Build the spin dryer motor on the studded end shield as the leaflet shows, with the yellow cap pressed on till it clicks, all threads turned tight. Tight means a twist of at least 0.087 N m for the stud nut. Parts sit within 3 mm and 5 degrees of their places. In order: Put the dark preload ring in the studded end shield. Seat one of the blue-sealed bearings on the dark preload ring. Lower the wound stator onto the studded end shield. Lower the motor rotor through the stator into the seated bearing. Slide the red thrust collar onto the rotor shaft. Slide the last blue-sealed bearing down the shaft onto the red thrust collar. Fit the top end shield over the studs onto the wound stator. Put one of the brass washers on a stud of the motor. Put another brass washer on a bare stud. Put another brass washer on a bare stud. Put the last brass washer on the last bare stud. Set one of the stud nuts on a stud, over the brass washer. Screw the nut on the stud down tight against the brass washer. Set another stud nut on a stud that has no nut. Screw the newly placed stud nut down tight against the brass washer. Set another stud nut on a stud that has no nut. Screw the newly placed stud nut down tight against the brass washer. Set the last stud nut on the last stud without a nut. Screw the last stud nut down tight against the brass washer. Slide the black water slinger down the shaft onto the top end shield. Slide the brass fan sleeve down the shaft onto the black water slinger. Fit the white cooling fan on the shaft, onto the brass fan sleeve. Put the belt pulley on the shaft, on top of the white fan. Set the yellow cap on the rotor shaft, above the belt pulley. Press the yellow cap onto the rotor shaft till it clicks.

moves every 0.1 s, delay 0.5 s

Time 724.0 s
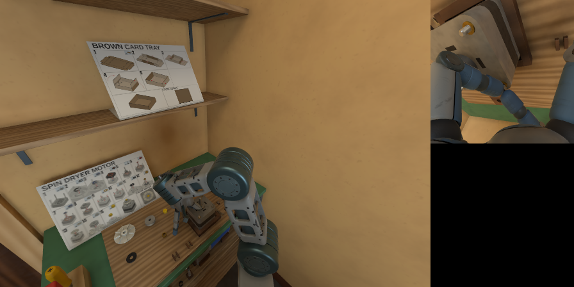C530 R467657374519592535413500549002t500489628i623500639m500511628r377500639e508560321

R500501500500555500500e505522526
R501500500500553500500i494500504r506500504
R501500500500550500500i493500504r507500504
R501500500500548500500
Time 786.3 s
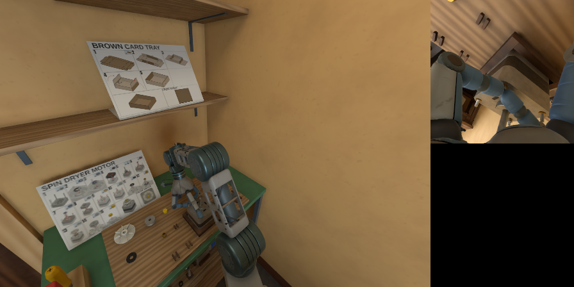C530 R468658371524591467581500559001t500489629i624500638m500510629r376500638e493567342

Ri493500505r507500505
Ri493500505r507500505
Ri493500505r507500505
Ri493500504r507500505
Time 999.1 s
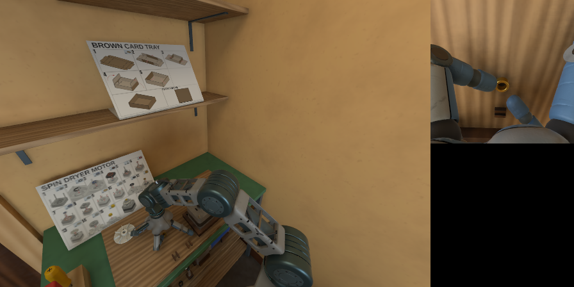C530 R440677350500600500500500600025t500478627i624500638m500522627r376500638e501581325

Rt500502503i501500500m500499504
Rt500502503m500499504
Rt500504501m500497502
Rt500505500m500496501
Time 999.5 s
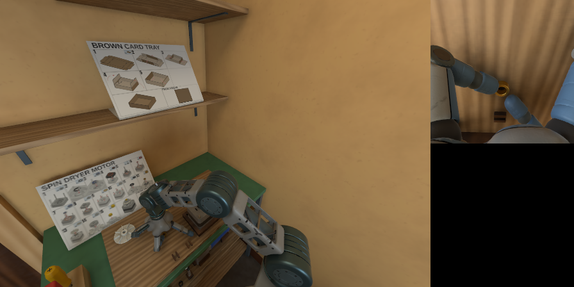C530 R440679350500600500500500600016t500482625i624500638m500517624r375500638e500582325

Rt500505500i498500502m500500501
Rt500501499m500498498
Rt500501497i496500504m500496496r504500503
R501504501i495500505r505500505
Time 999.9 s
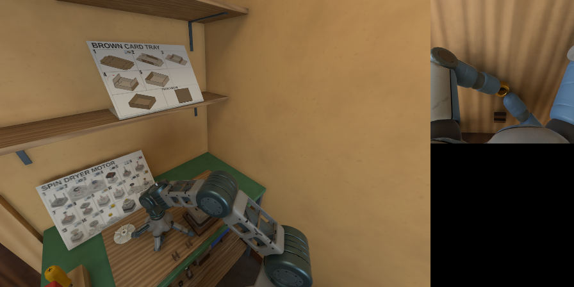C530 R440679350500600500500500600013t500484627i626500636m500515627r374500637e500582325

R501502501i494500506r506500506
R501494501t500502499i493500506
R501483501i493500507m500496497
R501470500t500503498i493500506m500495496r507500506
R502459500i493500505r506500505
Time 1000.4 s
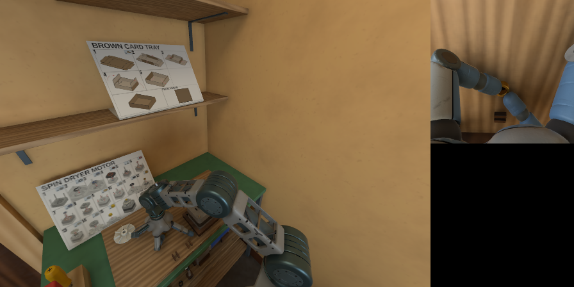C530 R440679350500600500500500600011t500485627i625500637m500515628r374500637e500582325

R505453503e514486496
R510452506t500504497i496500503m500494495r504500503e516486497
R519455510i493500505m500493495r504500503e520485498
R527460515e523486499
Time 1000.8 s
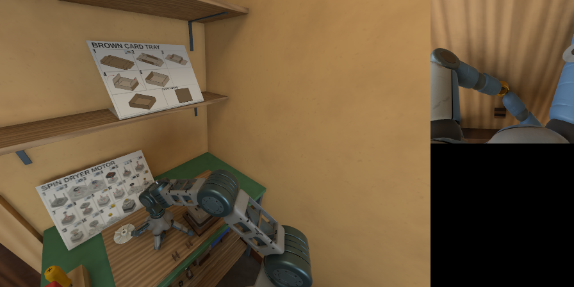C530 R440676350500600500500500600010t500485627i620500642m500514627r379500641e501580325

R536470520t500505496i494500504m500492494r505500503
R542480523
R544486524i497500502m500492493r504500503
R544487524i497500502r506500504
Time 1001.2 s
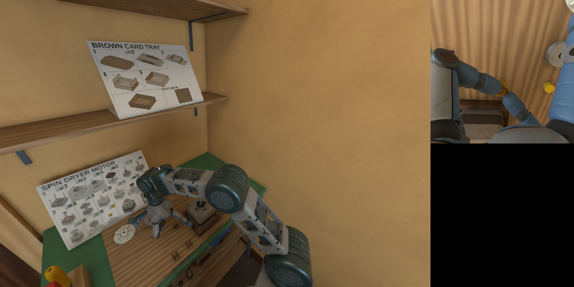C530 R443657351499600500500500600010t500485627i613500647m500514627r385500646e507574323

R541488523
R537490520i499500500r502500501
R529492516
R521494512
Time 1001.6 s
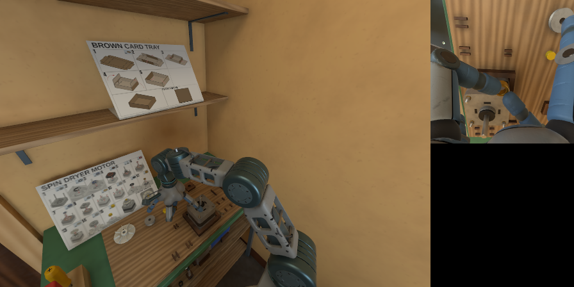C530 R457643359499600500500500600010t500485627i607500651m500514628r390500649e519568322

R511497506i497500501r502500501
R504499502i495500502
hold
Ri495500502r503500501
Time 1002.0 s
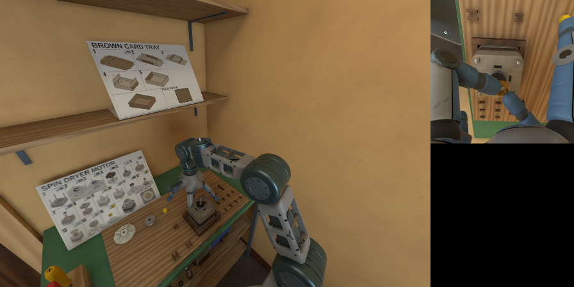C530 R475638369499600500500500600010t500485627i604500653m500514628r395500653e530565322

hold
R499502500r503500501
R499504500r504500502
R499505500
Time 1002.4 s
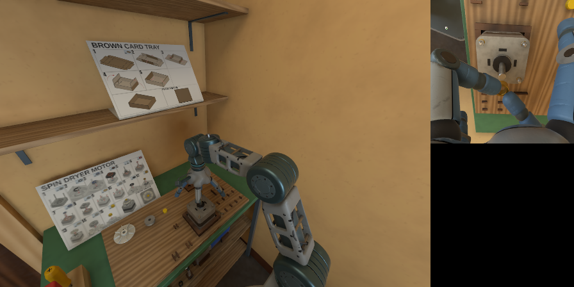C530 R481636372500600500500500600010t500485627i602500654m500514628r396500653e533564321

R499505500
R499506501
R500506501
R500505500
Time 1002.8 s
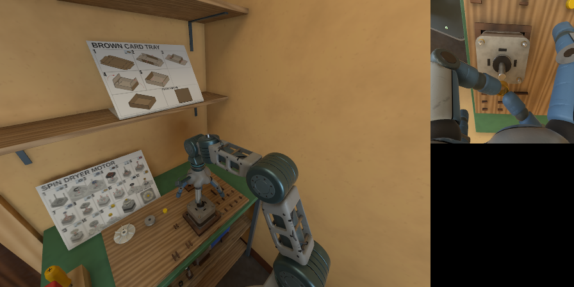C530 R481637372500600500500500600010t500485627i597500655m500514628r399500654e533564322

R500505499
R500506500
R500506500e499505500
R500505500
